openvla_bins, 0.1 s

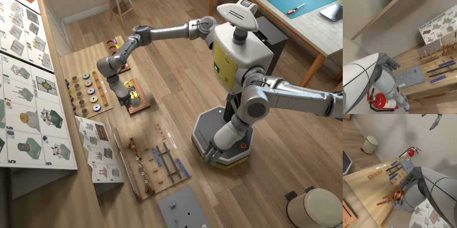R -251 -54 1205, -6 64 77, 66 60 -45, 20, tips 14 24 134, 17 72 135, 7 49 68, -11 47 61. L 174 127 815, 8 51 86, 77 -57 27, 104, tips 9 10 133, 25 -112 135, 6 -113 136, -11 -113 131. Base. Camera 2061, -8 -51 -85

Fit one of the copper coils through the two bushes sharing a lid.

127 112 138 128 127 126 13 128 128 128 128 128 128 128 128 128 128 128 128 128 128 128 128 128 128 255 128 128 128 128 128 128 128 128 128 128 128 128 128 128 128
